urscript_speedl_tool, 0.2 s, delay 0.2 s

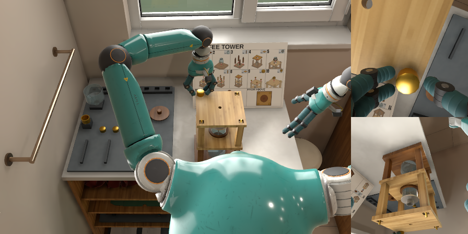R 354 839 764, -51 84 19, -35 0 -94, 126, tips 0 -75 146, 12 74 147, -12 74 147. L 59 864 923, 0 100 1, -97 0 -26, 33, tips 0 25 146, 12 -24 146, -12 -24 147. Base. Camera 1971, -3 74 68, 100 4 0

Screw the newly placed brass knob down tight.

speedl(in_tool([0.000, 0.000, 0.000, 0.00, 0.00, 0.00]), a=5) # right
rq_move(0) # right
set_thumb([0.000, 0.000, 0.000]) # right
set_index([0.000, 0.000, 0.000]) # right
set_middle([0.000, 0.000, 0.000]) # right
speedl(in_tool([0.005, -0.001, 0.000, 0.00, 0.00, 0.00]), a=5) # left
rq_move(210) # left
set_thumb([0.000, -0.015, 0.004]) # left
set_index([0.000, 0.018, 0.000]) # left
set_middle([0.000, 0.019, 0.004]) # left
set_base([0.000, 0.000, 0.00])
